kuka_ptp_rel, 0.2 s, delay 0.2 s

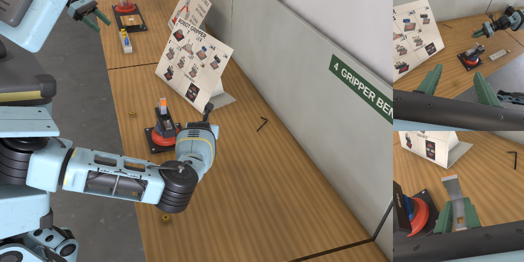R joints 82 34 -88 82 -112 22 5, 627 -75 102, 55 61 -57, 74 -67 0, 21. L joints 60 83 -27 101 -54 67 -45, 466 393 369, 44 -69 -57, -84 -54 0, 60. Torso joints 488. Base. Camera 12 -927 938, 44 64 -63, 83 -56 1

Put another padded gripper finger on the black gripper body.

R: PTP_REL {A1 2.12, A2 0.29, A3 0.57, A4 4.86, A5 5.88, A6 3.09, A7 -5.86}
R: GRIP(0.5)
L: PTP_REL {A1 0.04, A2 -0.06, A3 -0.01, A4 -0.02, A5 -0.06, A6 0.04, A7 0.04}
